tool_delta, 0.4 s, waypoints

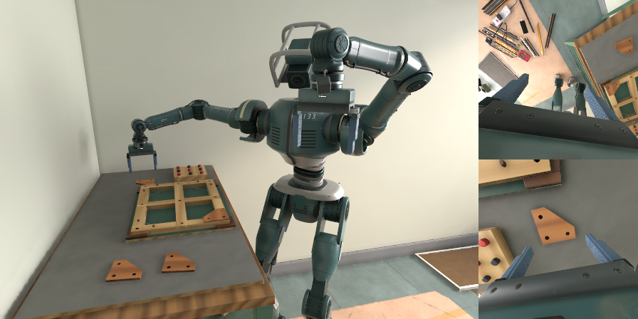R -463 452 1407, 0 100 0, -95 0 -31, 102. L 185 163 675, 0 100 0, -85 0 53, 110. Base. Camera 529, 0 28 96, 100 1 0

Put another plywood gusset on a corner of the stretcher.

R498498554500500500500 L500500500 B500500500
